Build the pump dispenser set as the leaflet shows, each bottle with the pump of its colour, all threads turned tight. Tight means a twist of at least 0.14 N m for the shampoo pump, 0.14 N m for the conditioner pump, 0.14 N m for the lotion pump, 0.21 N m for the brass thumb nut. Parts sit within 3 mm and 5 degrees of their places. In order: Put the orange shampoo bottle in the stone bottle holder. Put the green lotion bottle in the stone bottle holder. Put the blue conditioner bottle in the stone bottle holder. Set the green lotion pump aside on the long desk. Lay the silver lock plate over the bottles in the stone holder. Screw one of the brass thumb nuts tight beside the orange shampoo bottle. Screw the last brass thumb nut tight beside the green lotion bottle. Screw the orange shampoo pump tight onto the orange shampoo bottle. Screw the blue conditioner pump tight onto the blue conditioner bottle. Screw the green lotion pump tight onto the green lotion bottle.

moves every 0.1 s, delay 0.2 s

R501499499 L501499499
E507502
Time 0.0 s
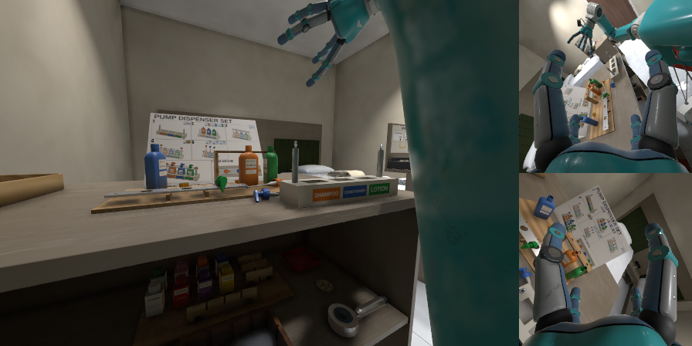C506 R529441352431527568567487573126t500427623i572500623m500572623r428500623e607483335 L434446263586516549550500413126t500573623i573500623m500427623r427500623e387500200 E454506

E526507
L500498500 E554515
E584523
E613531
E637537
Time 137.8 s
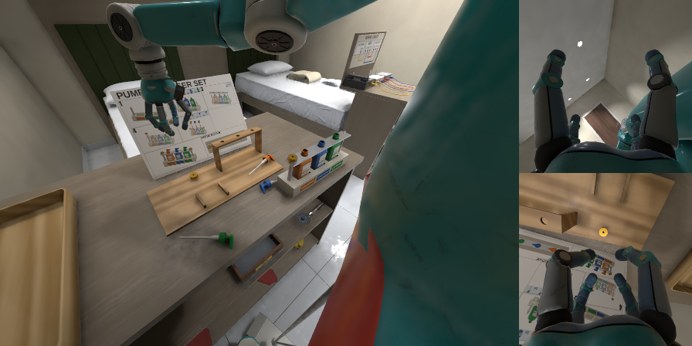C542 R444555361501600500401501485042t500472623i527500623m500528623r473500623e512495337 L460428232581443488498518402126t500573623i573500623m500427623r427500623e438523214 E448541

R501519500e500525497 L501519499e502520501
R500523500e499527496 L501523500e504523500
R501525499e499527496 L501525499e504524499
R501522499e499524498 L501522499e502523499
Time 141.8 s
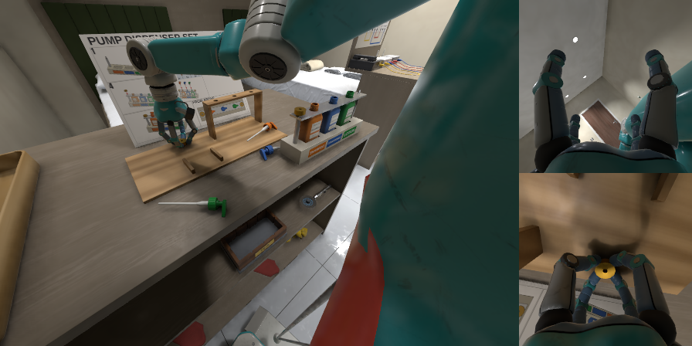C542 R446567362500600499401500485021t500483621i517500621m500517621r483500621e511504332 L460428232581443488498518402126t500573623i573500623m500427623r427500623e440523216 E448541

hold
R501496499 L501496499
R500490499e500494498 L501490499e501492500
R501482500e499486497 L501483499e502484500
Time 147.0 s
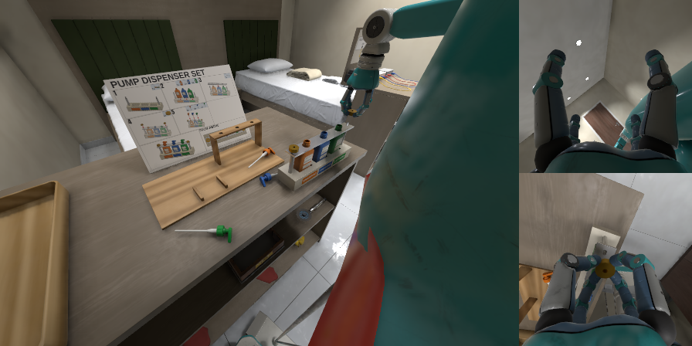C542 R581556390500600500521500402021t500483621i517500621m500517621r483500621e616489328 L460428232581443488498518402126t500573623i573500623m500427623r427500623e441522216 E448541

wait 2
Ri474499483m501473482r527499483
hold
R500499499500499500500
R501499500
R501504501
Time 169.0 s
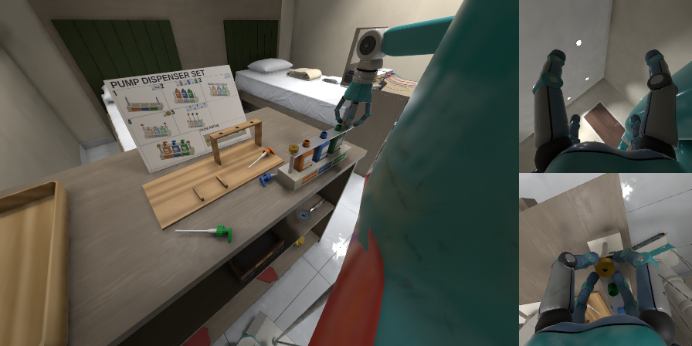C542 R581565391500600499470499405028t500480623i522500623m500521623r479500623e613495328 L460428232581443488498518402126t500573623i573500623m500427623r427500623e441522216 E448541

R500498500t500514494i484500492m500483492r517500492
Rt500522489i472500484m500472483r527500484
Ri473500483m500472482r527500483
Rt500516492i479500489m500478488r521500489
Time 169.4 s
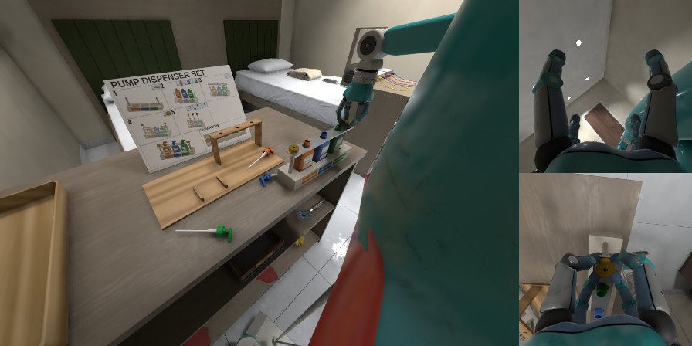C542 R581565391499600499499499400023t500482623i518500623m500518623r482500623e613494328 L460428232581443488498518402126t500573623i573500623m500427623r427500623e441522216 E448541

R500498499500505500500
R500498499500525500500
R500498499500547499500
R500498499500558499500
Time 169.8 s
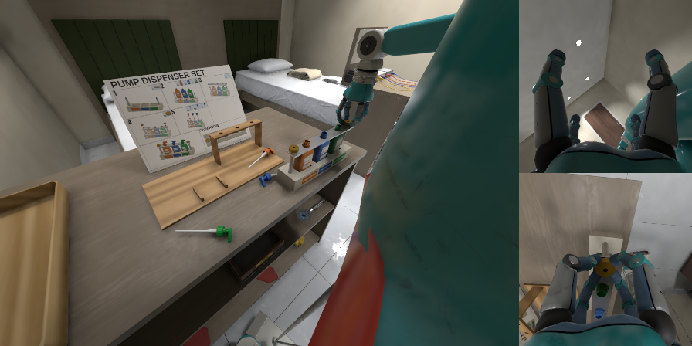C542 R581565391499600499496499400022t500483623i517500622m500517623r482500622e613494328 L460428232581443488498518402126t500573623i573500623m500427623r427500623e441522216 E448541

R500498499500560500500t500517490i478500487m500476486r522500487e498512496
R500498499500561500500t500516491i479500488m500478487r521500488
R500498499500561500500t500517490i478500487m500477486r522500487
R500498499500561500500
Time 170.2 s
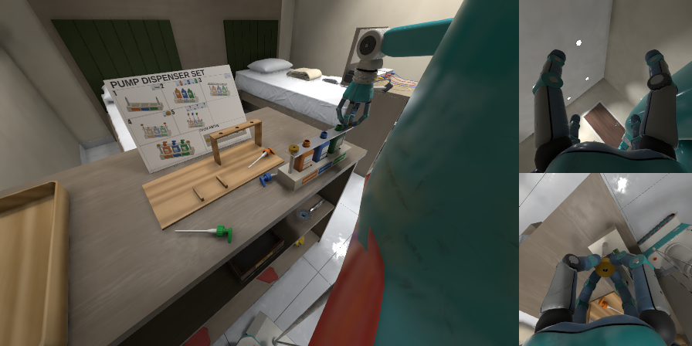C542 R581565391499600499427499431022t500482623i517500622m500517623r482500622e613497327 L460428232581443488498518402126t500573623i573500623m500427623r427500623e441522216 E448541

R500498499500560500500t500516492i479500489m500478488r521500489
R500498499500560500500t500518490i477500486m500475485r524500486
R500498499500561500500t500516491i479500488m500477487r522500488
R500498499500561500500t500517491i478500487m500476486e491518496
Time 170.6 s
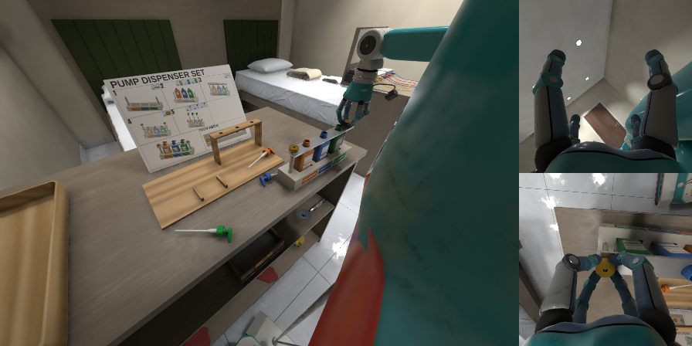C542 R581564391499600500401499514022t500483623i517500622m500517623r482500622e611502325 L460428232581443488498518402126t500573623i573500623m500427623r427500623e441522216 E448541

R500499499499561500500
R500499499499561500500t500516492i479500489m500478488r521500489
R500498499500560499500t500518490i477500486m500475485r524500486
R500498498500560499500t500520489i474500484m500472483r527500484
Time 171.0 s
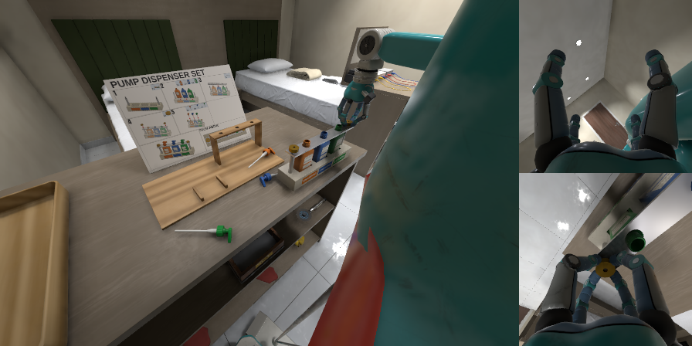C542 R581564391499600499449500586021t500483623i517500622m500517623r482500622e608509324 L460428232581443488498518402126t500573623i573500623m500427623r427500623e441522216 E448541

R500499498500557500500t500522487i471500481m500470480r529500481
R500499498500536500500
R500498499500514500500t500521487
hold
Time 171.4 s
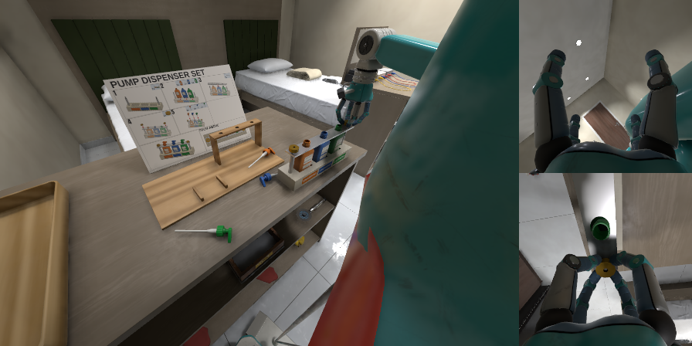C542 R581564391499600500533501594021t500483623i517500622m500518623r483500622e603515322 L460428232581443488498518402126t500573623i573500623m500427623r427500623e441522216 E448541

hold
R500499499500510500500
R500499499500520500500
R500498499500525500500
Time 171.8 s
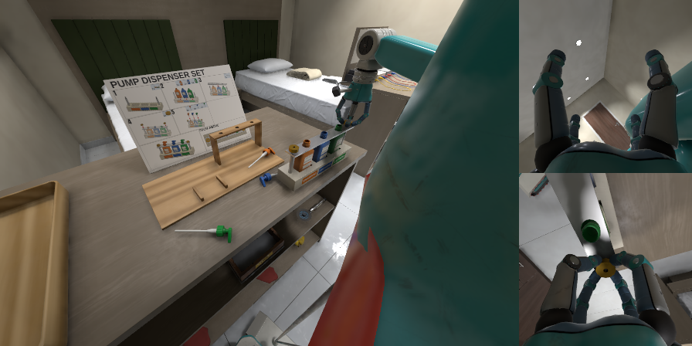C542 R581564391499600500544501590021t500484622i517500622m500518623r483500622e602516322 L460428232581443488498518402126t500573623i573500623m500427623r427500623e441522216 E448541

R500498499499524500500
R500499499499515500500
R500499499500506500500
hold
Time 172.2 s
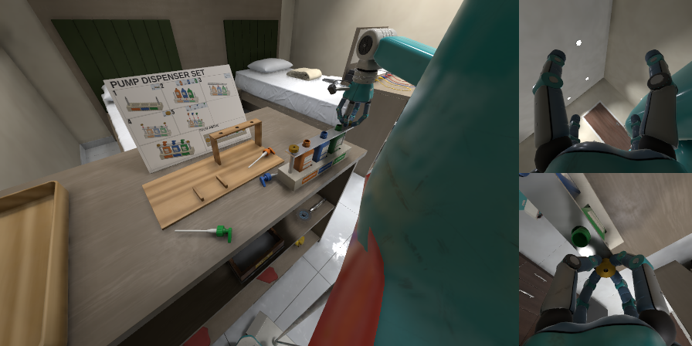C542 R581564391499600499569501572021t500484622i517500622m500518623r483500622e600519322 L460428232581443488498518402126t500573623i573500623m500427623r427500623e441522216 E448541

hold
Rt500511494i484500492m500483491r516500492
Rt500501500i499500500m500499500r501500500
Rt500498500i501500500m500501500r499500500
R501499499t500497500i502500500m500502500r498500500
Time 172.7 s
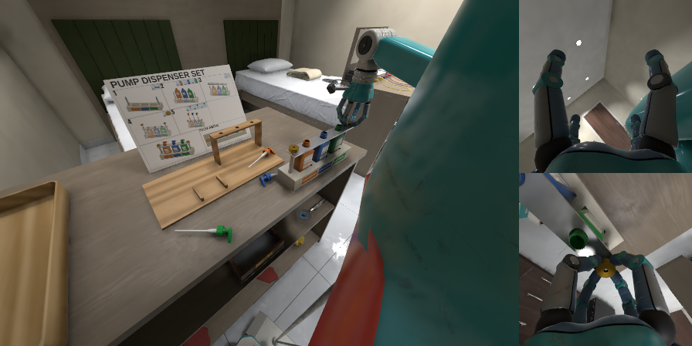C542 R581564391499600499573501569022t500483622i517500622m500519623r482500622e600519322 L460428232581443488498518402126t500573623i573500623m500427623r427500623e441522216 E448541

Rt500496499i503500499m500502499r497500499
Rt500494500i506500500m500505499r494500500
Ri506500500
Rt500496501i504500501
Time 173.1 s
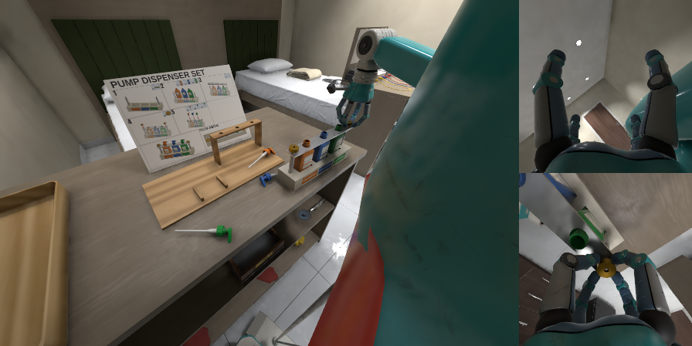C542 R581564391499600499573501568029t500479622i521500622m500522623r479500622e600519322 L460428232581443488498518402126t500573623i573500623m500427623r427500623e441522216 E448541

hold
hold
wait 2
R499487500500498500500
R497475500500493500500e510486505
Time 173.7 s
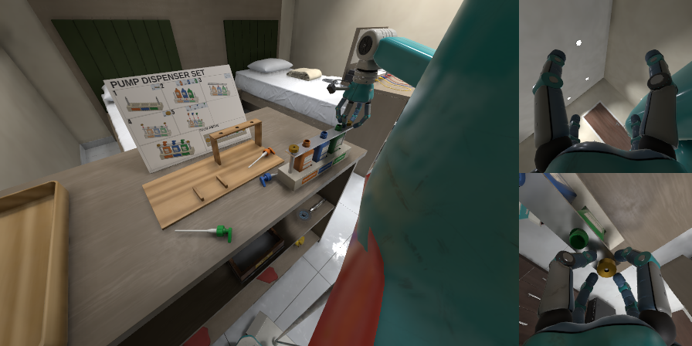C542 R581564391499600499573501568038t500475623i526500623m500526623r475500623e600519322 L460428232581443488498518402126t500573623i573500623m500427623r427500623e441522216 E448541

R491464500500479501500e521469511
R484461501499464503500e524456516
R478469504499454504500e511463519
R475481508499449505500
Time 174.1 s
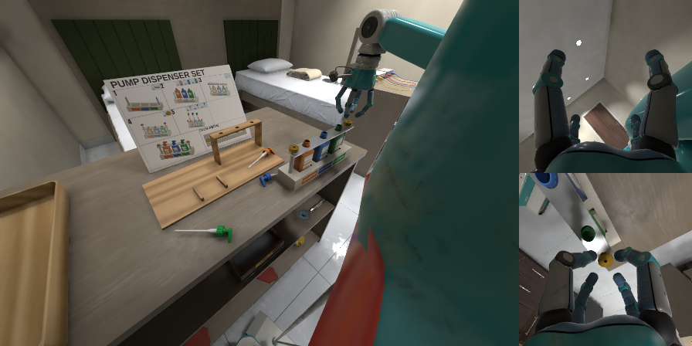C542 R578553391499600499556501583038t500475623i526500623m500526623r475500623e604512324 L460428232581443488498518402126t500573623i573500623m500427623r427500623e441522216 E448541

R472490512499448505500
R471494515500447506500
R472496516501448506500
R472498516502448507500
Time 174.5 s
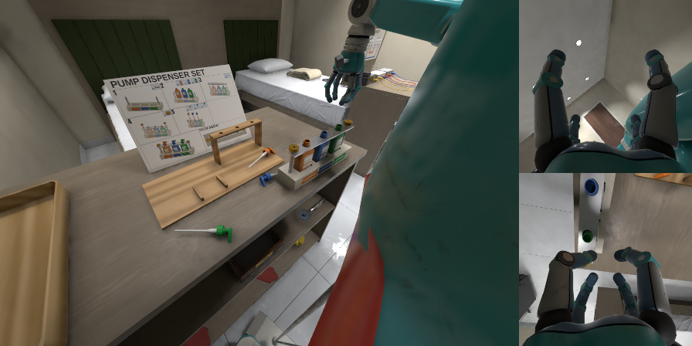C542 R567546395494600495485504599038t500475623i526500623m500526623r475500623e605501333 L460428232581443488498518402126t500573623i573500623m500427623r427500623e441522216 E448541

R471499515503448507500
R471500514504448508500
R471502511504447508500
R471505505505448508500
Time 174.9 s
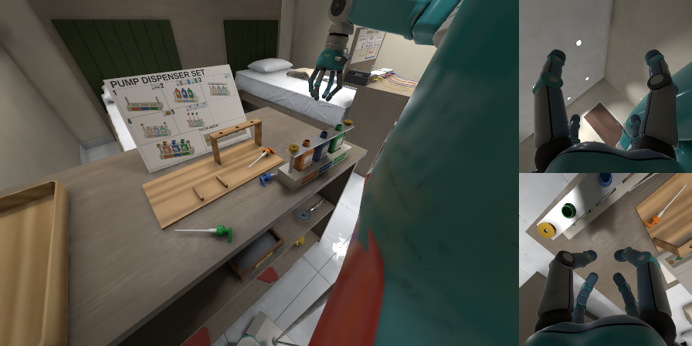C542 R554546401489599491420496560038t500475623i526500623m500526623r475500623e594497341 L460428232581443488498518402126t500573623i573500623m500427623r427500623e441522216 E448541

R470508499506448509500
R470512493506448509500
R470515488506448509500
R470517484507448510500
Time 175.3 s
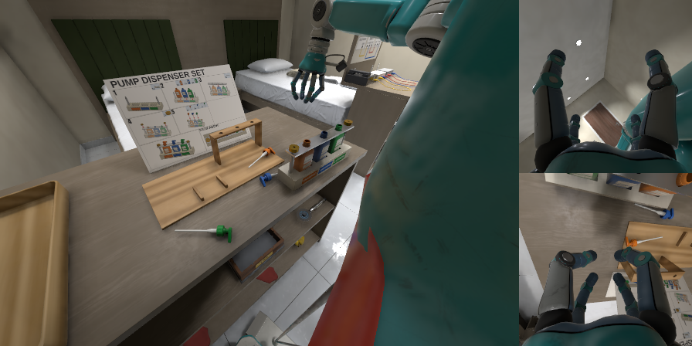C542 R541549403484598488402483487038t500475623i526500623m500526623r475500623e585497345 L460428232581443488498518402126t500573623i573500623m500427623r427500623e441522216 E448541

R470518482508448511500
R471519481508449511500
R470520482509450511500
R470523482509451511500
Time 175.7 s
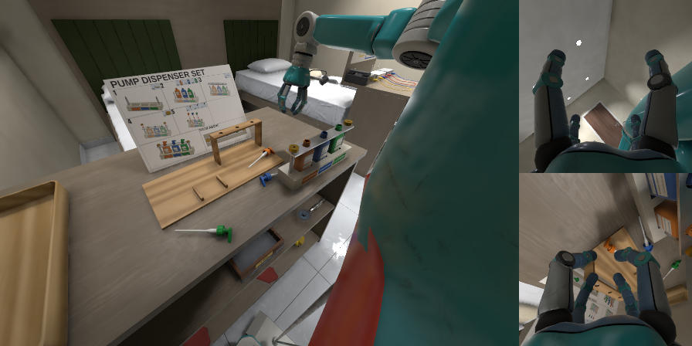C542 R528557396480597485443476422038t500475623i526500623m500526623r475500623e581502345 L460428232581443488498518402126t500573623i573500623m500427623r427500623e441522216 E448541

R474531484508457510500
R480538487507465508500
R489535493504479505500
R497526497502492503500
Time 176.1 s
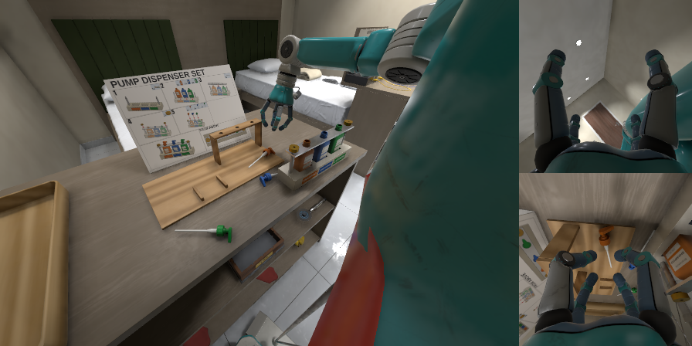C542 R516569389476595482508483402038t500475623i526500623m500526623r475500623e575508343 L460428232581443488498518402126t500573623i573500623m500427623r427500623e441522216 E448541

R501515499
R501506499
hold
hold
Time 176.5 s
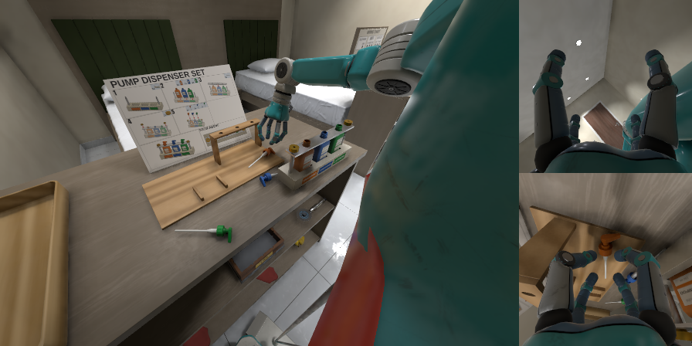C542 R514580387475595481521486403038t500475623i526500623m500526623r475500623e570512341 L460428232581443488498518402126t500573623i573500623m500427623r427500623e441522216 E448541

hold
R499505499499500497500t500501500i499500500m500499501r501500500
R497512498497500495500
R495514498
R496513498m500499500
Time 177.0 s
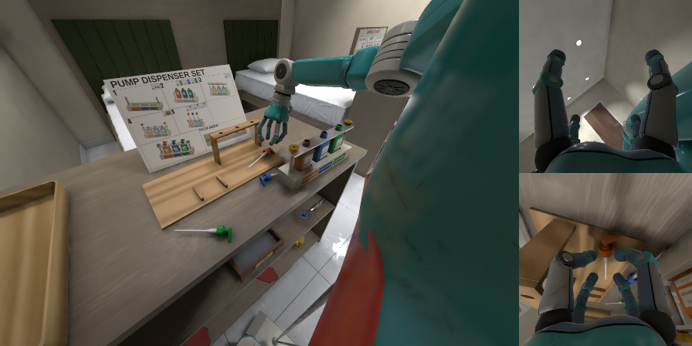C542 R513581387477595481521486403038t500475623i526500623m500526623r475500623e569513342 L460428232581443488498518402126t500573623i573500623m500427623r427500623e441522216 E448541

R498513497
R498512496
R498509497
R498506498t500504500i496500500m500495500r504500500
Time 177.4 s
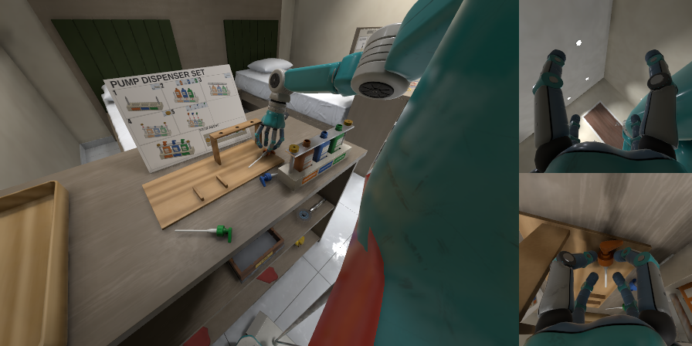C542 R512587386479595479520483404036t500476623i525500623m500525623r475500623e563514341 L460428232581443488498518402126t500573623i573500623m500427623r427500623e441522216 E448541

R500503499t500512500i488500500m500487500r511500500
R500501500t500512500i488500500r512500500
R500500500t500502499i496500498m500496498r503500499
R500501499t500505495i489500493m500492494r508500494
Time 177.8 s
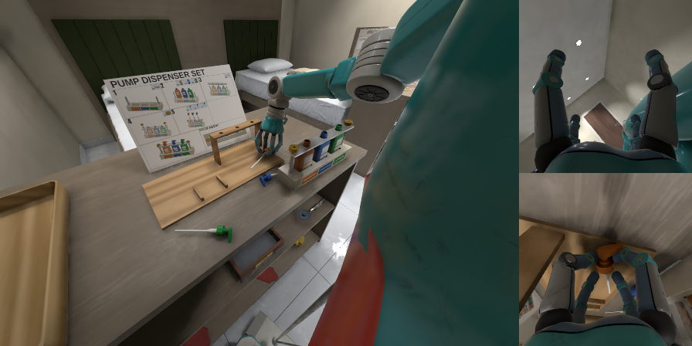C542 R511591386479595479520483404027t500480624i521500624m500521624r479500623e561515340 L460428232581443488498518402126t500573623i573500623m500427623r427500623e441522216 E448541

R501502499t500511492i481500488m500486490r515500490
R501501499t500512493i481500489m500486491r516500491
R501501499i482500491m500488494r514500493
Rm500490495r512500494
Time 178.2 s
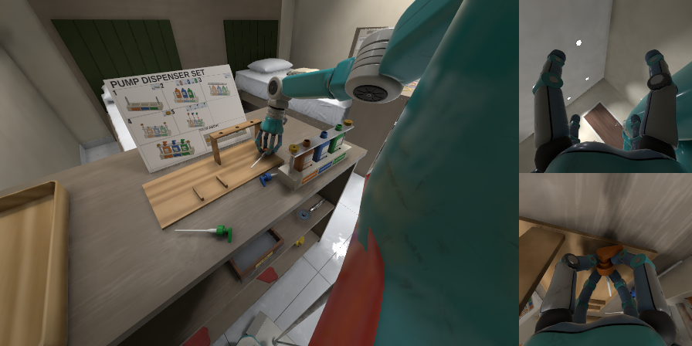C542 R511591386479596479520483404020t500482622i519500622m500515621r483500622e560515340 L460428232581443488498518402126t500573623i573500623m500427623r427500623e441522216 E448541

Ri483499492r512499494
Ri483499492r512499494
hold
Ri483499492m501491496r512499494
R501499499i483499492m501491496r512498494
R501489498499501500500i483498492m501491496r512498494
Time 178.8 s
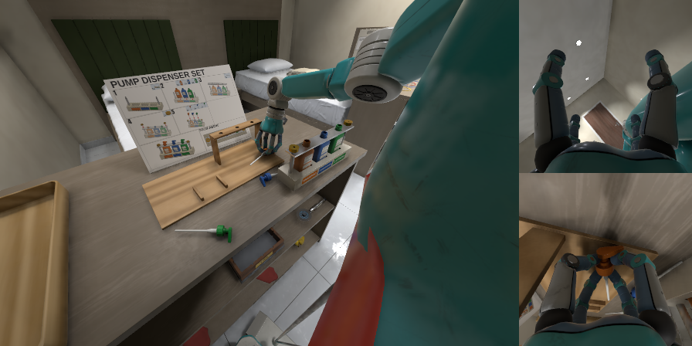C542 R511591386479596479520484403019t500482622i519500622m500514621r484500621e560515341 L460428232581443488498518402126t500573623i573500623m500427623r427500623e441522216 E448541

R501477498499502500500i482498491m501491496r512498494
R502462499500506501500t500512494i482498491m501491496r511498495
R504452497500510501500i482498491m502491496r511498495
R505445496499514501500i482498491m502491496r511498495
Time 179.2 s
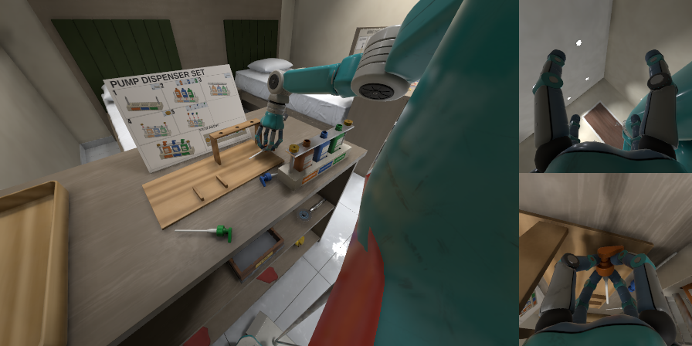C542 R511585385479596479518483403019t500482622i519500622m500514621r485500621e563514341 L460428232581443488498518402126t500573623i573500623m500427623r427500623e441522216 E448541

R505443495498516501500i482497490m502491495r511497494
R505441495498516501500t500513493i482497490m502491495r511497494
R505442494498516502500i482497490m502491495r511497494
R505442494497518502500i482497490m502491496r511497494
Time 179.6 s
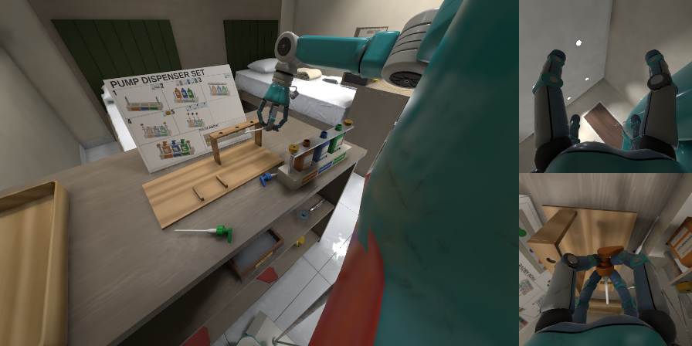C542 R513562384474595483497482402019t500482622i519500622m500514621r485500621e577509342 L460428232581443488498518402126t500573623i573500623m500427623r427500623e441522216 E448541

R506445494496522502500i482497491m502491497r511497495
R507456493494530504500t500512494i481497491m502492497r511497495
R508471492491539506500i481497490m502491496r511497495
R510483492489543507500t500513493i481497490m502491496r511497495
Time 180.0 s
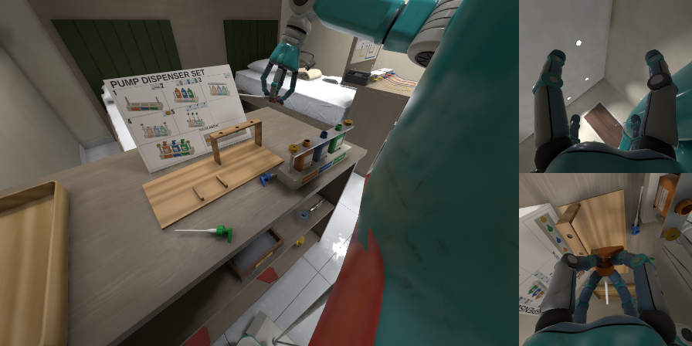C542 R515538382467594488469477408019t500482622i519500622m500514621r484500621e586502343 L460428232581443488498518402126t500573623i573500623m500427623r427500623e441522216 E448541

R509489492488543508500i481497490m503491496r511497495
R508493491486542510500i481497490m503491496r511497495
R508495491485542511500i481497490m503491496r511496495e516520476
R509496492483541512500i481497489m503492496r511496494e513523474
